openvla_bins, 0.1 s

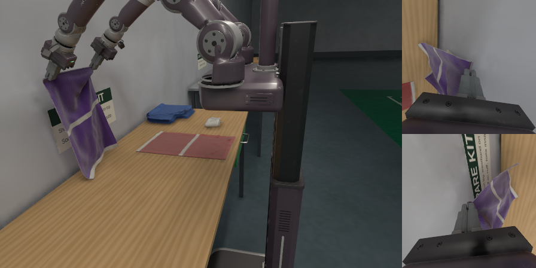R -482 -306 1146, -63 68 38, 74 67 5, 4. L -541 -211 919, -60 62 50, -76 -64 -10, 3. Base. Camera 1401, -5 -92 -38

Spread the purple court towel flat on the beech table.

133 132 128 128 129 126 5 133 132 128 127 129 126 6 128 128 128
